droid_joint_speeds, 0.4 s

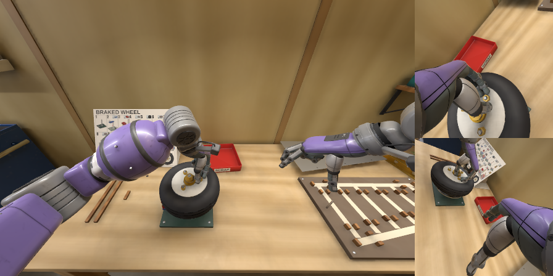R joints 48 64 -2 123 87 -87 -7, 416 -266 1070, 0 0 -100, 70 71 0, 96, tips 15 -12 123, 23 106 124, 6 106 125, -10 40 66. L joints 87 26 -61 110 55 -99 48, 468 23 996, -24 9 -97, -90 35 26, 18, tips 15 -30 124, 23 -62 125, 6 -64 125, -10 -40 66. Torso joints 456. Base. Head 0 34. Camera 163 0 1360, 83 0 -56, 0 -100 0

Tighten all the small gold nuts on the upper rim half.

[-0.01, 0.00, 0.01, 0.00, 0.00, 0.00, 0.00, 0.00, 0.000, 0.000, 0.000, 0.000, 0.000, 0.000, 0.000, 0.000, 0.000, 0.000, 0.000, 0.000, 0.00, 0.00, 0.00, 0.00, 0.00, 0.00, 0.00, 0.91, 0.000, -0.015, 0.000, 0.000, 0.018, -0.002, 0.000, 0.010, 0.000, 0.000, 0.000, 0.000, 0.000, 0.000, 0.000, 0.000, 0.00, 0.00]
